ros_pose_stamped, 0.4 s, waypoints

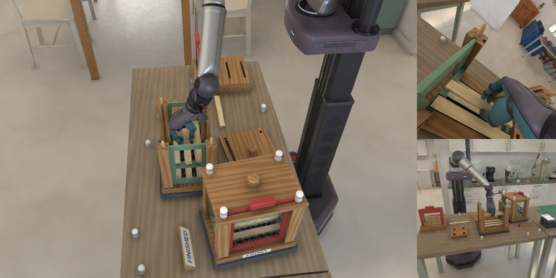R 545 287 968, -17 0 -99, 98 -2 -17, 16, tips 13 30 124, 24 60 125, 6 61 125, -10 43 56, -22 42 51. Base. Camera 556 1204 1915, -7 -69 -72, -100 10 0
pose: {position: {x: 0.5445, y: 0.2874, z: 0.9683}, orientation: {x: -0.711, y: -0.698, z: 0.063, w: 0.059}}
gripper: {position: 0.0156}
thumb: {thumb_x: 0.0134, thumb_y: 0.0300, thumb_z: 0.1241}
index: {index_x: 0.0237, index_y: 0.0604, index_z: 0.1255}
middle: {middle_x: 0.0058, middle_y: 0.0609, middle_z: 0.1253}
ring: {ring_x: -0.0103, ring_y: 0.0431, ring_z: 0.0560}
little: {little_x: -0.0219, little_y: 0.0417, little_z: 0.0511}
base: {forward: 0.0000, left: 0.0000, turn_left: 0.000}

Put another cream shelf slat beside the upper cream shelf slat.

pose: {position: {x: 0.5470, y: 0.2867, z: 0.9659}, orientation: {x: -0.714, y: -0.700, z: 0.023, w: 0.017}}
gripper: {position: 0.0007}
thumb: {thumb_x: 0.0180, thumb_y: 0.0649, thumb_z: 0.1082}
index: {index_x: 0.0208, index_y: 0.0421, index_z: 0.1182}
middle: {middle_x: 0.0051, middle_y: 0.0434, middle_z: 0.1168}
ring: {ring_x: -0.0107, ring_y: 0.0427, ring_z: 0.0555}
little: {little_x: -0.0212, little_y: 0.0408, little_z: 0.0518}
